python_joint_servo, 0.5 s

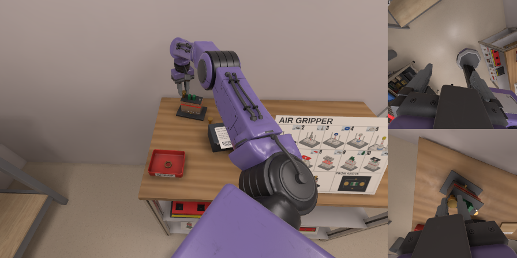R joints 111 33 -3 38 16 -83 18, 587 -567 133, 0 1 -100, -39 -92 0, 24. L joints 170 -8 -42 82 53 -118 1, 403 427 509, 0 0 -100, 0 -100 0, 94. Torso joints 807. Base. Head -50 49. Camera 100 -60 670, 41 -50 -76, -77 -64 0
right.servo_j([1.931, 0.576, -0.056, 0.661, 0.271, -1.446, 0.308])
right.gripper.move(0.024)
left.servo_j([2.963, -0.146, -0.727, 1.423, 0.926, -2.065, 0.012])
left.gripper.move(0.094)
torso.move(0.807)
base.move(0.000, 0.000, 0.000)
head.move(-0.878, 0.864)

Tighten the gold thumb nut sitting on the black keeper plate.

right.servo_j([1.911, 0.502, -0.247, 0.652, 0.495, -1.448, 1.644])
right.gripper.move(0.016)
left.servo_j([2.961, -0.146, -0.727, 1.422, 0.927, -2.065, 0.013])
head.move(-0.875, 0.864)
